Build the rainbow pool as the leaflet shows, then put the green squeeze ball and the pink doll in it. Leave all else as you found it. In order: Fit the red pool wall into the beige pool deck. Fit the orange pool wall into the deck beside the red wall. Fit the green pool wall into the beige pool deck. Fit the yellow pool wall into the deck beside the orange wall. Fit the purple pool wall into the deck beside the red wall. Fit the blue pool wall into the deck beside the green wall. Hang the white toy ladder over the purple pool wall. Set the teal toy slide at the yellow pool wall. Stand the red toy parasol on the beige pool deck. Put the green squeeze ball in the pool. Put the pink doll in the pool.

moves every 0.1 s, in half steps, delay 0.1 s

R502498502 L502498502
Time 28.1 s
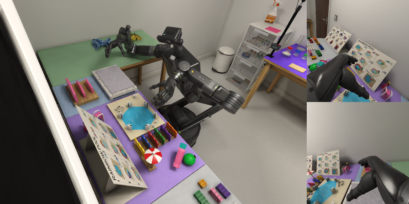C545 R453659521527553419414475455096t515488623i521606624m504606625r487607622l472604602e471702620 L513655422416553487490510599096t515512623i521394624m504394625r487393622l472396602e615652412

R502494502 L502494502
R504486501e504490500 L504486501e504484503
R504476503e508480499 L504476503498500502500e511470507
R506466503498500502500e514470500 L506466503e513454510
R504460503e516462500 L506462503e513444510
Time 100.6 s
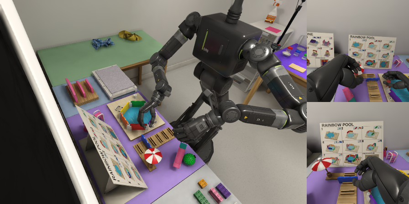C545 R508691397513577438406490467018t515530624i521563625m504563625r487563622l473565609e520659513 L541655368451576542566500576018t515470625i521437625m504437626r488437622l473435609e659622363

R485518460504464498500
R488524471502474498500
R492528485500484500500
R499520494
hold
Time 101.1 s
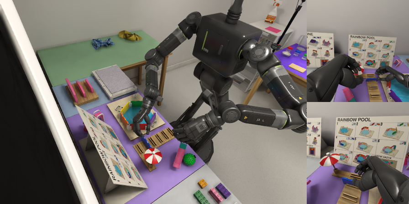C545 R506697389528578445417491445018t515530624i521563625m504563625r487563622l473565609e516653507 L541655368451576542566500576018t515470625i521437625m504437626r488437622l473435609e659622363

hold
hold
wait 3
R502498502
hold
hold
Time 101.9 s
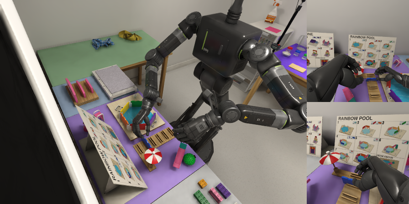C545 R506698388528578445417491445018t515530624i521563625m504563625r487563622l473565609e516653507 L541655368451576542566500576018t515470625i521437625m504437626r488437622l473435609e659622363

R500498504
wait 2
R508512497
R515526490500498500500
R520536483
R518534480
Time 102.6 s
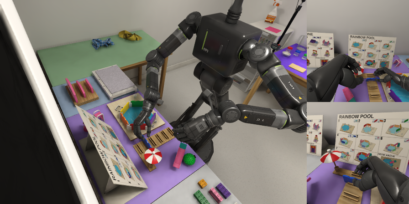C545 R508702387529578445417492445018t515530624i521563625m504563625r487563622l473565609e519655505 L541655368451576542566500576018t515470625i521437625m504437626r488437622l473435609e659622363

R516530484
R511520489
R505510495
hold
hold
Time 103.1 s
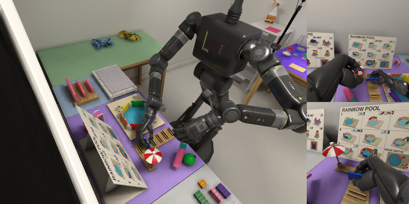C545 R511708383529578445417491445018t515530624i521563625m504563625r487563622l473565609e523657501 L541655368451576542566500576018t515470625i521437625m504437626r488437622l473435609e659622363

Rt500502500i500499500m500497500r500496499l500497500
Rt500504500i500496500m500495500r500494499l500495500
Rt500504500r500494500l500495500
Rt500504500i500496500m500495500r500495500l500495500
Rt500504500i500496500m500495500r500495500l500495500
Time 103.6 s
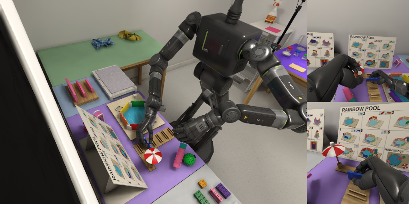C545 R511708383529578445417491445009t515534624i521559625m504558625r487557622l472560609e523657501 L541655368451576542566500576018t515470625i521437625m504437626r488437622l473435609e659622363

Rt500504500i500496500m500495500r500494500l500495500
Rt500504500i500496500m500497500r500499500l500495500
Rt500499500i500496500m501500499l500496500
Ri500495500m501501499r501501499
Rt500505498i499499499m501497499r501498499l501499500
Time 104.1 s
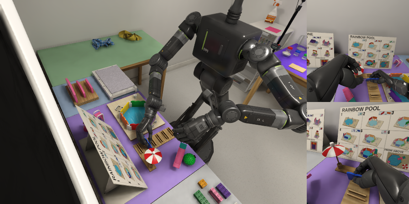C545 R511708383529578445417491445005t515536625i522555626m504556625r487556622l472554610e523657501 L541655368451576542566500576018t515470625i521437625m504437626r488437622l473435609e659622363

Rt500509497i499497498m500496499l501498499
Rt500509498r500499499
Rr500499499
R500498502t501507498l500499500
R496494500r500499500
R496474500e486486500
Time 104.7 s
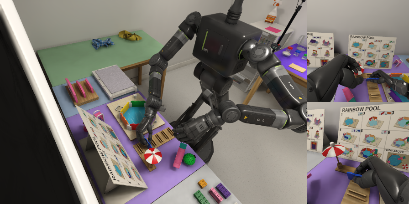C545 R511708383529578445417491445002t515538624i521555625m504555625r488555621l472554609e523656500 L541655368451576542566500576018t515470625i521437625m504437626r488437622l473435609e659622363

R499448504e475480509
R502422520
R503410540502500500500
R506418568502498502500
R509440590504496501500
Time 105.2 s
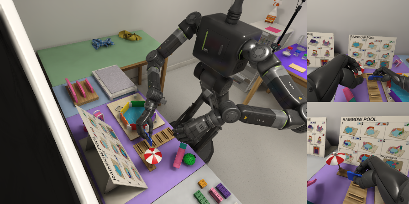C545 R511692388528579445417491445002t516538624i521556625m504555625r488554621l472553609e514652510 L541655368451576542566500576018t515470625i521437625m504437626r488437622l473435609e659622363

R511462605504496501500e465486595
R513478609504494501500t499506499m500496499l500499500e472484598
R514490613504494501500e480486601
R512496615506494501500
R512502615506496501500
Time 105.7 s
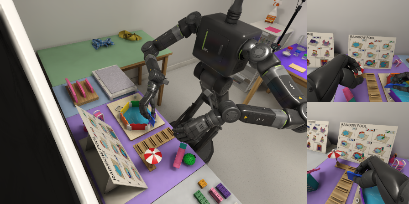C545 R514684415528581449419492441002t515538625i521555625m504554626r488554621l472552609e508649536 L541655368451576542566500575018t515470625i521437625m504437626r488437622l473435609e659622363

R514506611504496501500
R513514605504494501500
R510520598
R507526570502496500500
R505530540502498500500e508492533
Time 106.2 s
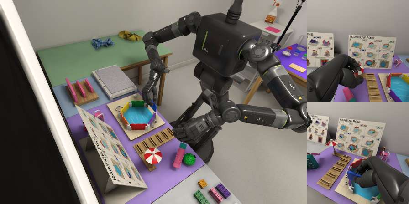C545 R516688442529584453422493438002t515538625i521555625m504554626r488554621l473552609e511644559 L541655368451576542566500575018t515470625i521437625m504437626r488437622l473435609e659622363

R502526516
R499518506
R500508502
R500502500
hold
